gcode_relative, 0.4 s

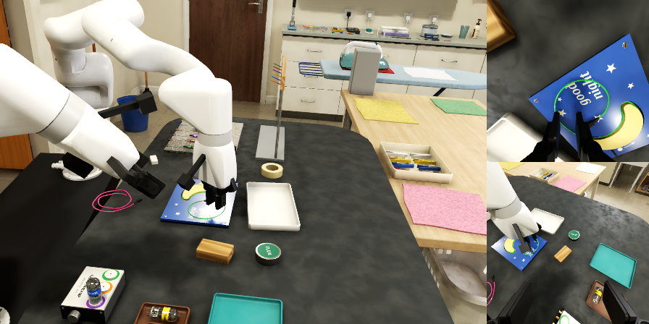R 400 -298 1082, 64 30 -71, 42 -91 0, 89. L 514 -67 902, 4 4 -100, -75 66 -1, 22. Camera 526 -904 1412, 5 89 -44, 100 -3 5

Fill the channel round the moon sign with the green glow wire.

T1 G91 G1 X-0.1 Y-0.2 Z0.0
T2 G91 G1 X3.6 Y-16.9 Z-13.3 A0.8 B-0.6 C-2.6 S21.8
